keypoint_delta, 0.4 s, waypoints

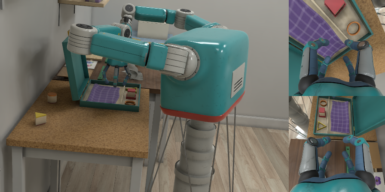R -73 459 1981, -9 70 -71, -76 41 50, 46, tips 0 -30 123, 29 0 123, 0 30 123, -30 0 123. L -69 536 1655, 0 100 0, 100 0 0, 55, tips 0 34 123, 34 0 123, 0 -34 123, -34 0 123. Base. Camera 634, 3 33 94, 100 -10 0

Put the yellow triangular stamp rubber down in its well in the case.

R500500500t500500500i500500499m500500500r499500500 L398497388504499500495499497t500500500i500500500m500500500r500500500 B500500500
